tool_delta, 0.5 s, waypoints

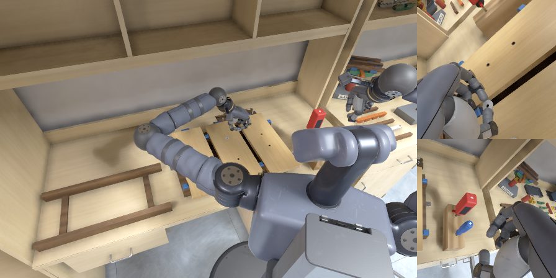R 445 489 571, 0 100 0, 28 0 96, 10, tips 18 29 106, 18 65 108, 6 43 74, -10 40 66, -22 39 59. L 142 748 771, 0 100 1, -97 0 -26, 5, tips 18 -33 107, 18 -60 108, 7 -45 64, -10 -42 58, -22 -41 52. Base. Camera 1624, 0 72 69, 100 -1 0

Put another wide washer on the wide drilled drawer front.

R500500500500500500499t500500500i500500500m500500500r500500500l501500500 L612538501500502519495t500497498i500504498m500500500r500500500l501501501 B500500500
